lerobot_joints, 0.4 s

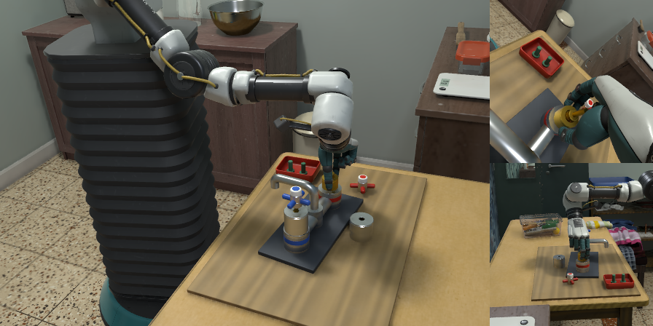R joints 39 19 54 51 -94 -91, 522 -300 89, 1 -1 -100, 13 99 -1, 33, tips 14 21 124, 24 69 126, 6 68 126, -10 40 66, -21 39 60. Torso joints 410. Base. Camera 512 -1253 682, -16 85 -50, 99 15 -7
{"j1.pos": 38.7, "j2.pos": 18.6, "j3.pos": 53.6, "j4.pos": 51.0, "j5.pos": -94.1, "j6.pos": -91.1, "grip.pos": 34, "thumb_x.pos": 14.2, "thumb_y.pos": 21.0, "thumb_z.pos": 124.2, "index_x.pos": 24.0, "index_y.pos": 69.2, "index_z.pos": 126.1, "middle_x.pos": 6.0, "middle_y.pos": 68.1, "middle_z.pos": 125.7, "ring_x.pos": -9.6, "ring_y.pos": 39.8, "ring_z.pos": 65.8, "little_x.pos": -21.4, "little_y.pos": 39.2, "little_z.pos": 59.7, "t1.pos": 410.3, "forward.pos": 0.0, "left.pos": 0.0, "turn_left.pos": 0.0}

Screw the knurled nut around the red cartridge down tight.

{"j1.pos": 20.3, "j2.pos": 19.5, "j3.pos": 81.0, "j4.pos": 42.9, "j5.pos": -74.1, "j6.pos": -43.6, "grip.pos": 16, "thumb_x.pos": 16.1, "thumb_y.pos": 39.4, "thumb_z.pos": 120.6, "index_x.pos": 23.1, "index_y.pos": 60.1, "index_z.pos": 123.2, "middle_x.pos": 6.0, "middle_y.pos": 62.2, "middle_z.pos": 122.7, "ring_x.pos": -9.6, "ring_y.pos": 39.8, "ring_z.pos": 62.8, "little_x.pos": -20.9, "little_y.pos": 39.2, "little_z.pos": 56.6, "t1.pos": 410.3, "forward.pos": -0.1, "left.pos": -0.2, "turn_left.pos": 0.0}
